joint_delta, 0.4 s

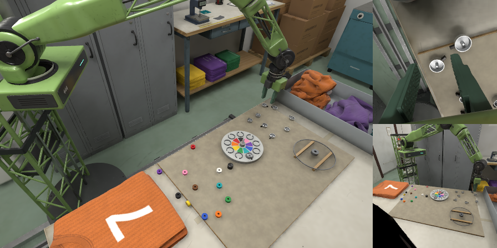R joints -8 71 69 0 40 -24, 1048 133 45, 0 0 -100, 52 -85 0, 45. Torso joints 849. Base. Camera 580 -760 741, 4 73 -68, 100 -6 -1

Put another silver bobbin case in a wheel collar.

R502494518499487810492 B500500500
